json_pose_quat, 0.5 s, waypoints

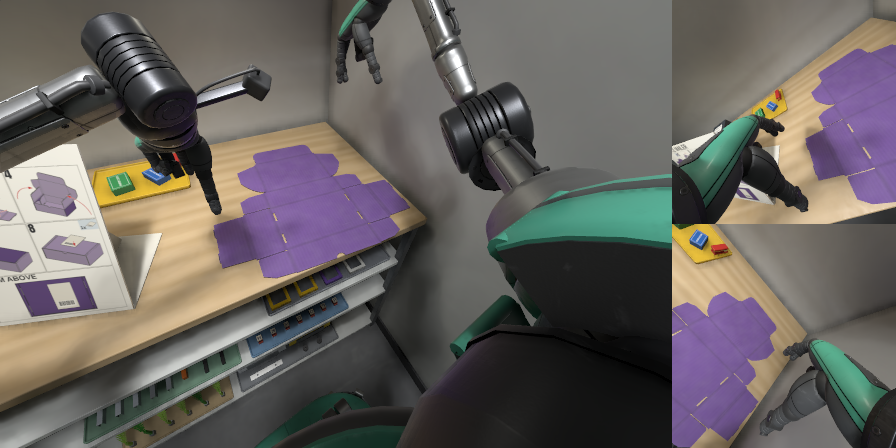R 581 -451 300, -27 -10 -96, 96 4 -27, 96, tips 15 -12 123, 24 105 124, 6 106 125, -10 40 66, -21 39 59. L 493 -71 217, 0 0 -100, -100 0 0, 96, tips 15 12 123, 23 -106 124, 6 -106 125, -10 -40 67, -21 -39 59. Base. Head -35 43. Camera 115 -51 492, 52 -42 -74, -57 -82 6
{"right": {"position": [0.581, -0.451, 0.300], "rotation": [0.063, -0.682, -0.717, 0.129], "gripper": 0.096, "thumb": [0.015, -0.012, 0.123], "index": [0.024, 0.105, 0.124], "middle": [0.006, 0.106, 0.125], "ring": [-0.010, 0.040, 0.066], "little": [-0.021, 0.039, 0.059]}, "left": {"position": [0.493, -0.071, 0.217], "rotation": [0.000, -0.707, 0.707, 0.001], "gripper": 0.096, "thumb": [0.015, 0.012, 0.123], "index": [0.023, -0.106, 0.124], "middle": [0.006, -0.106, 0.125], "ring": [-0.010, -0.040, 0.067], "little": [-0.021, -0.039, 0.059]}, "base": [0.000, 0.000, 0.000], "head": [-0.611, 0.747]}

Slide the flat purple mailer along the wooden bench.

{"right": {"position": [0.580, -0.448, 0.302], "rotation": [0.061, -0.683, -0.717, 0.129], "middle": [0.005, 0.106, 0.125]}, "left": {"position": [0.493, -0.068, 0.217], "rotation": [0.000, -0.707, 0.707, 0.000], "middle": [0.005, -0.106, 0.125], "ring": [-0.010, -0.040, 0.066]}, "base": [0.002, 0.063, -0.205]}
